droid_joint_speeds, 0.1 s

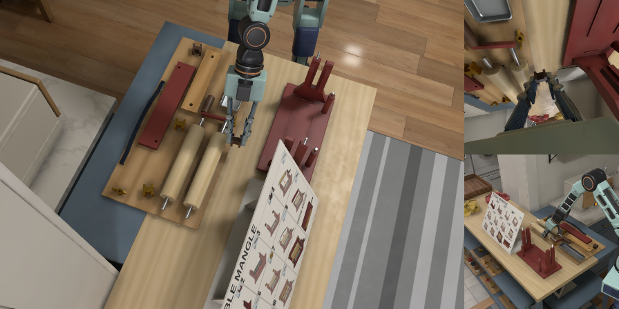R joints 10 41 -3 106 72 5 -76, 647 -109 86, 52 -4 -85, 9 100 1, 26. Torso joints 436. Base. Camera 1169 -136 1108, -42 2 -91, -8 100 5

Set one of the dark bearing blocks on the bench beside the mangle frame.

[1.03, 0.17, 1.43, 0.13, 0.84, -0.87, -1.31, 0.89, 0.004, 0.000, 0.000, 0.00]
